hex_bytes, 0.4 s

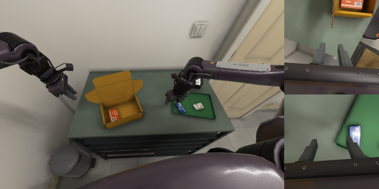R 181 570 387, -6 99 16, 94 0 33, 64. L -349 462 353, 19 98 7, 34 0 -94, 28. Base. Head -16 52. Camera 670, 0 79 61, 100 0 0

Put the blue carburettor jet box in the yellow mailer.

682B6484A8008008006A580B8047FF800800800BF7800800800800800
